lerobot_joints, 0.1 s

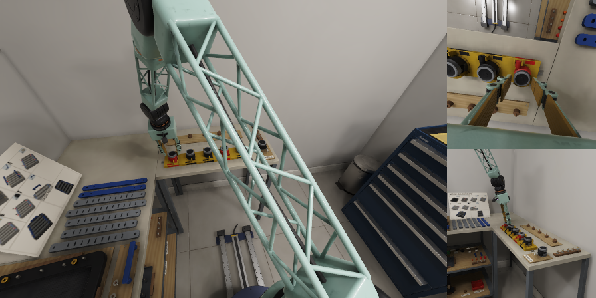R joints -27 48 97 -17 23 42, 842 367 83, 24 0 -97, 0 100 0, 61. Torso joints 145. Base. Camera 62 196 780, 72 -13 -68, -17 -99 0
{"j1.pos": -26.7, "j2.pos": 48.1, "j3.pos": 97.5, "j4.pos": -16.6, "j5.pos": 22.6, "j6.pos": 41.7, "grip.pos": 35, "t1.pos": 144.8, "forward.pos": 0.0, "left.pos": 0.0, "turn_left.pos": 0.0}

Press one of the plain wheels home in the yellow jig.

{"j1.pos": -26.0, "j2.pos": 48.5, "j3.pos": 93.9, "j4.pos": -9.6, "j5.pos": 29.1, "j6.pos": 34.3, "grip.pos": 34, "t1.pos": 144.9, "forward.pos": 0.0, "left.pos": 0.0, "turn_left.pos": 0.0}
